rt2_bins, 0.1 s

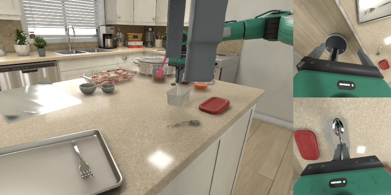R 351 -764 107, 1 0 -100, 84 -54 1, 6. L 496 -71 325, 0 0 -100, 0 -100 0, 110. Camera 540 127 351, -3 -93 -35, -100 2 3

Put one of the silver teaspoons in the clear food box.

0 127 127 121 128 128 128 254 128 128 128 128 128 128 0
